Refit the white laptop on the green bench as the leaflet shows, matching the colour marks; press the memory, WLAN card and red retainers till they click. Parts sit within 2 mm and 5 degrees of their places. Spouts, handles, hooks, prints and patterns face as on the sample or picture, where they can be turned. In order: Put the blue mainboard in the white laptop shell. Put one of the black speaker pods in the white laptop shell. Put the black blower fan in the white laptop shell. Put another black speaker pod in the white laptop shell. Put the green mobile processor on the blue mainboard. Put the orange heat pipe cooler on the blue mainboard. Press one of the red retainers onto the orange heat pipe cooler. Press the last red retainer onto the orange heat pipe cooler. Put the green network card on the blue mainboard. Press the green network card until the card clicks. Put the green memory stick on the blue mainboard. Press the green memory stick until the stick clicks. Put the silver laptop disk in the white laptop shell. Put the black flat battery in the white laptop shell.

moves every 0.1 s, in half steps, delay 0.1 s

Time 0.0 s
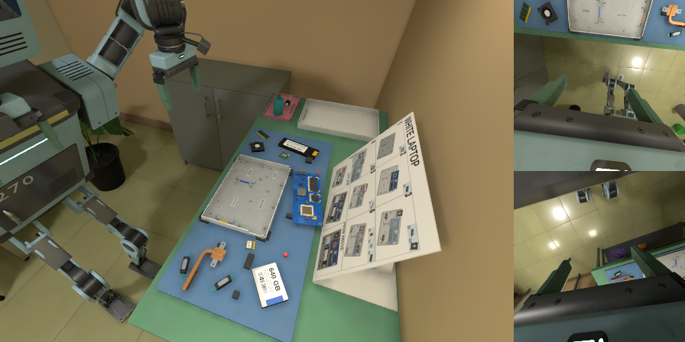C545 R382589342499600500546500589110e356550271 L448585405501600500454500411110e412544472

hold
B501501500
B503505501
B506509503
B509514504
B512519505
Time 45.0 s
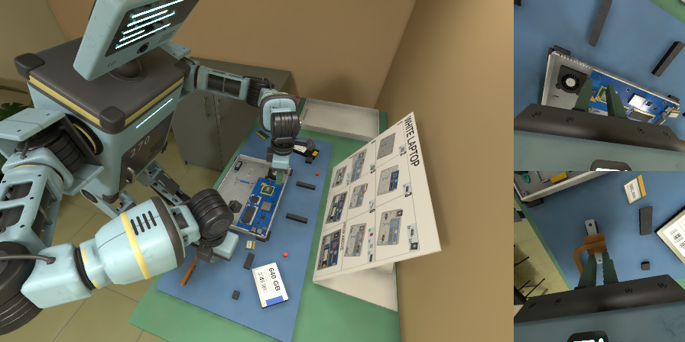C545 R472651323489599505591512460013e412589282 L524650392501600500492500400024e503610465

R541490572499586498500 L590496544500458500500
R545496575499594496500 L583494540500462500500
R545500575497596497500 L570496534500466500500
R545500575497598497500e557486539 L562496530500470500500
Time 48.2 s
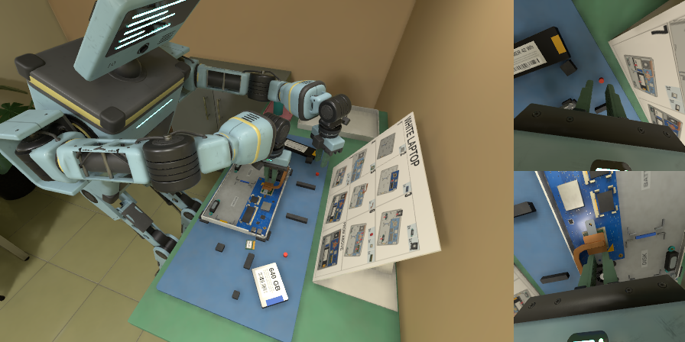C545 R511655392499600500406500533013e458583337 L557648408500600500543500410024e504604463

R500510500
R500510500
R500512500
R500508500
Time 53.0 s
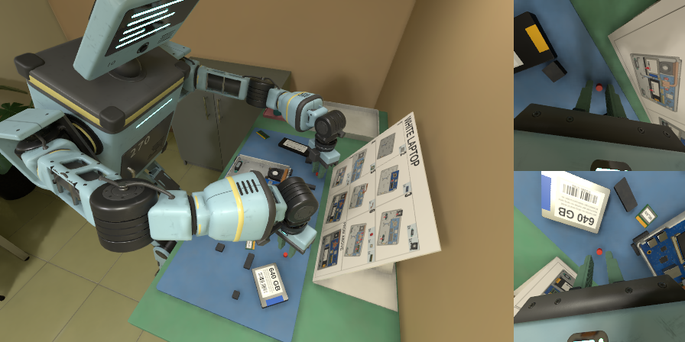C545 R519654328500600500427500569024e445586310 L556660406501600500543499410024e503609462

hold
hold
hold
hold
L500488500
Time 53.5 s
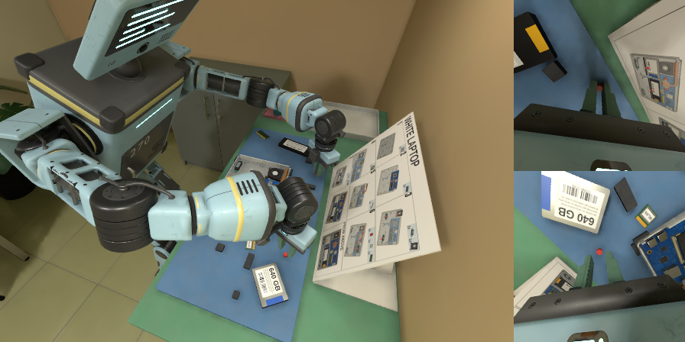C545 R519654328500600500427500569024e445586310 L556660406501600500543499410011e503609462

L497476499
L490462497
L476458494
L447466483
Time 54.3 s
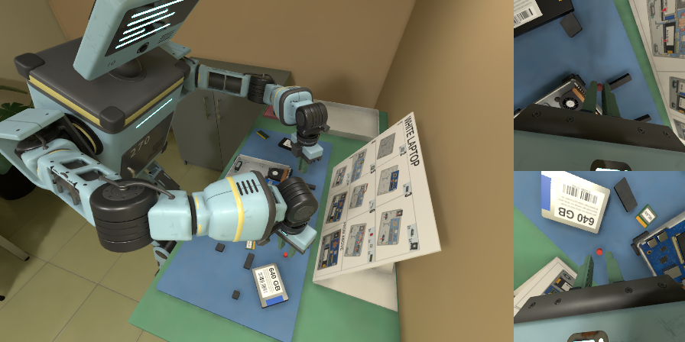C545 R519654328500600500427500569024e445586310 L537650400502600500543499410011e504609468

L416496475e500502500
L426498478e502488499
L435498479e501494496
L447502483e499502492
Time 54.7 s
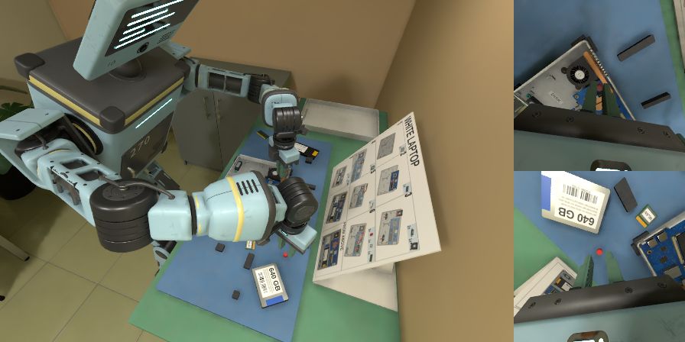C545 R519654328500600500427500569024e445586310 L520649395501600500543499410011e504609469

L459508487501500502500
R500500500 L476514492
L490520497
L500516500
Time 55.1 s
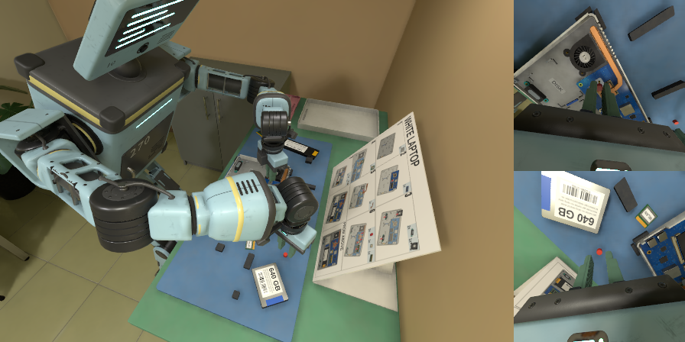C545 R519654328500600500427500569024e445586309 L512652392501600500544500410011e503611467

hold
hold
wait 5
L502504499
L502508499
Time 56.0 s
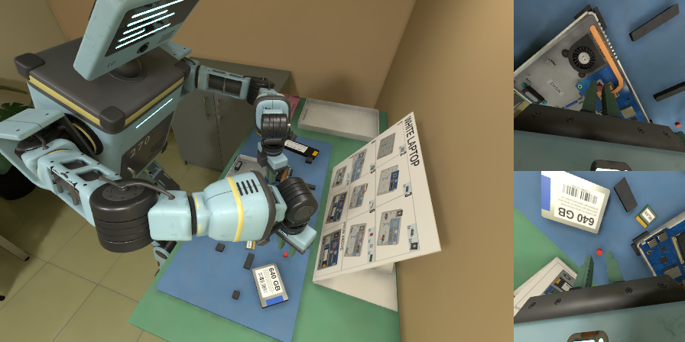C545 R519654328500600500427500569024e445586309 L512653392501600500544500410011e503612467

L499510498
L499510498
L500512500
L500516500
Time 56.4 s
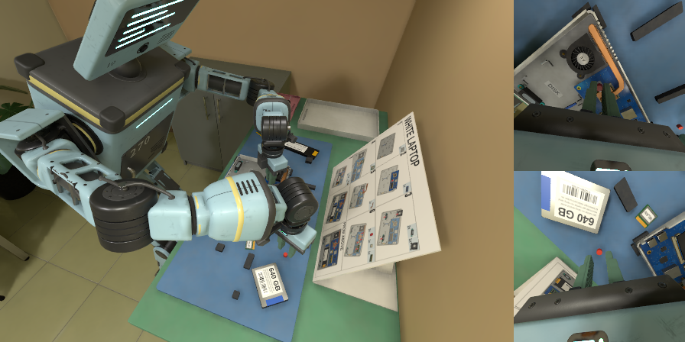C545 R519654328500600500427500569024e445586309 L512655392500600500544500410011e503613467

L500520500
L500526500
L500534500
L500538500
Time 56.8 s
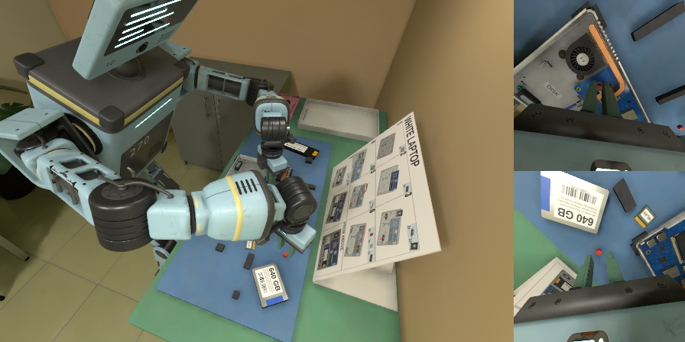C545 R519654328500600500427500569024e445586310 L512656392501600499544499410011e503613467

L500542500
hold
L500540500
L500530500
L500518500
L500510500
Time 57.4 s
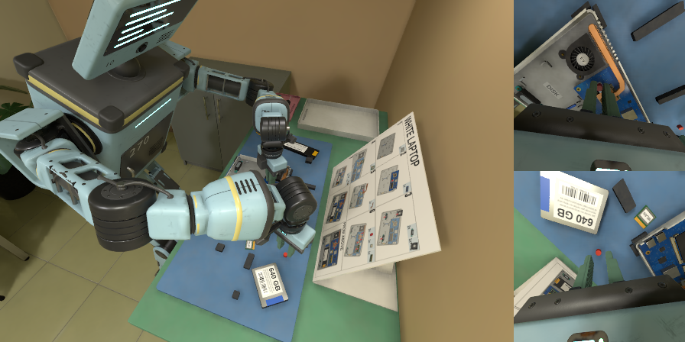C545 R519654328500600500427500569024e445586309 L512656392501600499544499410011e503614467

L500504500
hold
hold
hold
hold
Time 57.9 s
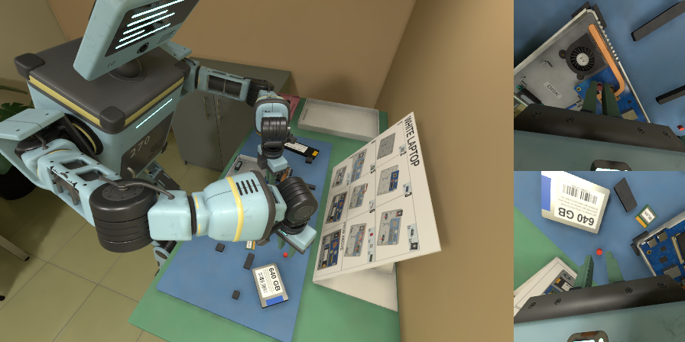C545 R519654328500600500427500569024e445586309 L512656392501600500543500410011e503614467

hold
R500512500 L500502500500500500510
R500524500 L500500500500500500506
R500528500 L500496500
R501522502 L500488500
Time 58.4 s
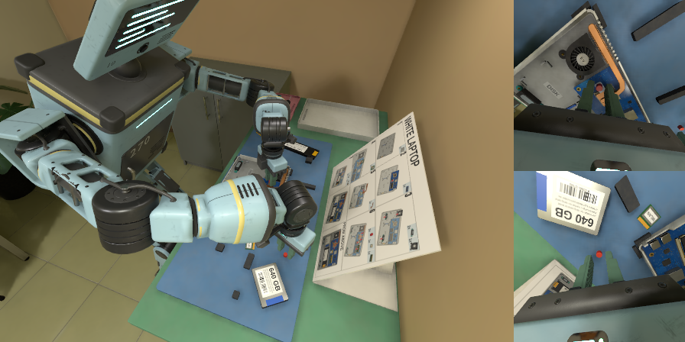C545 R519658328500600500427500569024e446588310 L512655392501600500544500410017e503613467

R501516502 L500478500
R500512500 L500474500
L500476500
L500482500
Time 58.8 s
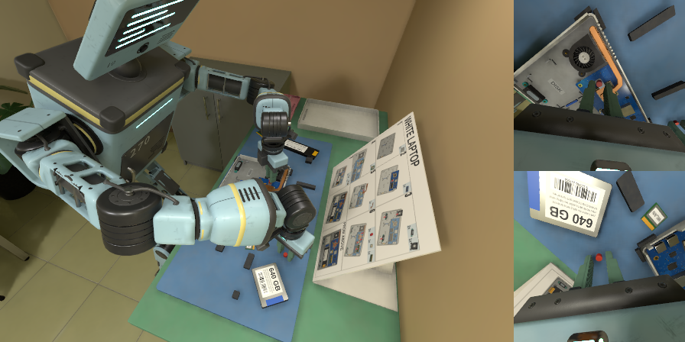C545 R519661328500600500427500569024e446589310 L512651392501600500544499410017e503612467

R500500500 L500490500
hold
L500500500
R500500500500500500477
hold
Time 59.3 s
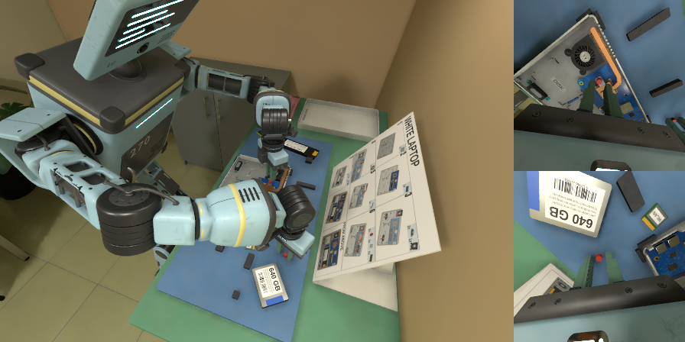C545 R519661328500600500427500569024e446589310 L512649392501600500543500410017e503611467

hold
hold
hold
hold
R500492500 L499500520500498500540e504484524
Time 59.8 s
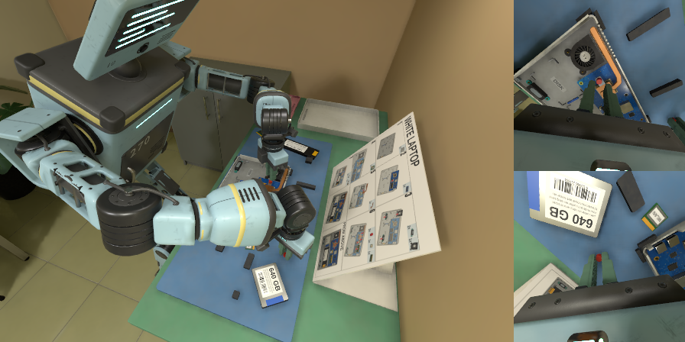C545 R519661328500600500427500569011e446589310 L512649392501600500543499410017e503611467

R500480500 L496500542500496500540e508476550
R499462504500498500500 L495500568501494502540e506484568
R495454515500496500500 L493504586501494502540e500500587
R491462544500486500500 L494502600500494500500
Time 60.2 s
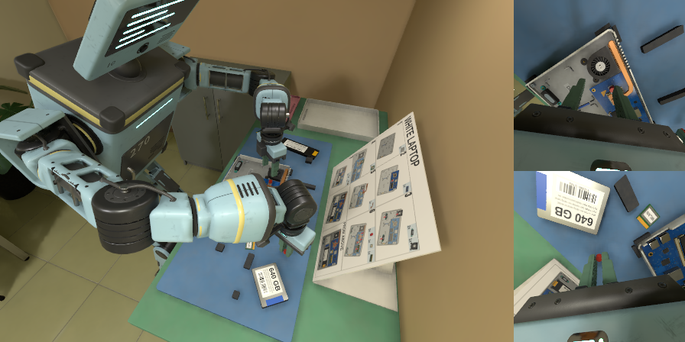C545 R519654330500600500426500568011e445585309 L511649405501600500547500412065e504607481

R482480573501474502500 L492502607500492500500
R475490594501466502500e511478519 L492502612501492502500
R474494603500464500500 L492502612501492502500
R475498601500464500500 L491500610500492500500
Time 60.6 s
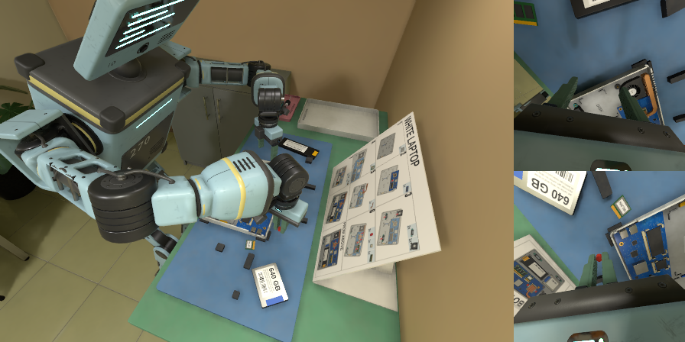C545 R515651345499600500415499552011e446582311 L510650426501600500551499414076e502608499

R476498592500468500500 L490502608500492500500
R477498583500470500500 L492502601501492502500
R481498575500474500500 L494502594503494501500e450482584
R484498566501476502500 L496500582502494499500
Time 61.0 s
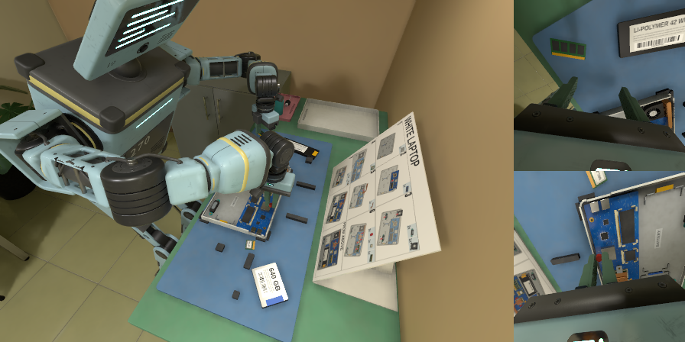C545 R509650367500600500404500528011e450580319 L508650451501600500557499418076e489606525

R485500559501480502500 L495500572500494500500
R488504549502484499500 L494502560
R490508538502486499500 L496506548501498502500
R494516519 L500512528
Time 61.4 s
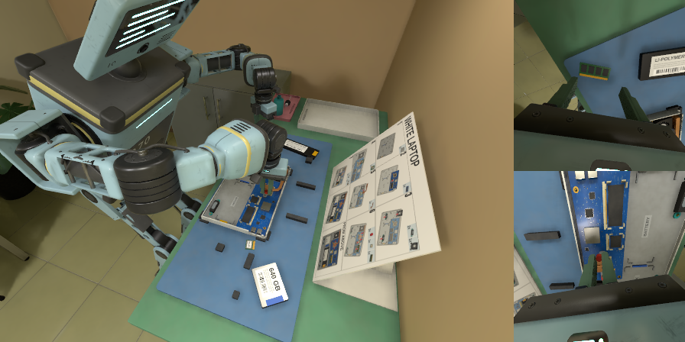C545 R506650377500600500401500516011e452580323 L507650464501600499559499419076e481604535

R499520504 L500518511500498500500
R502514499 L501514502
R500504500
hold
